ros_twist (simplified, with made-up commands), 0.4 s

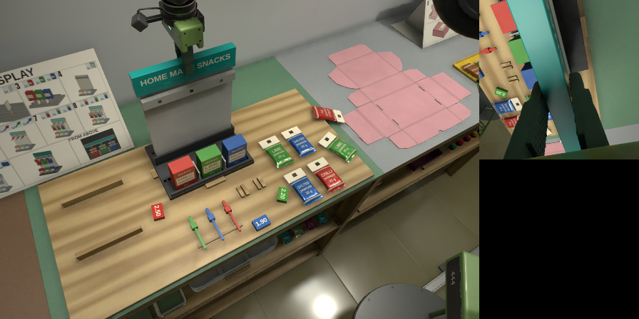R 948 -177 321, 0 0 -100, 77 -64 0, 23. Base. Camera 646 336 806, 17 -55 -82, -93 -35 5

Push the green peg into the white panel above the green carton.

twist: {linear: {x: 0.000, y: 0.000, z: 0.017}, angular: {x: 0.00, y: 0.00, z: 0.00}}
gripper: {position: 0.035}
cmd_vel: {linear: {x: 0.000, y: 0.000}, angular: {z: 0.000}}
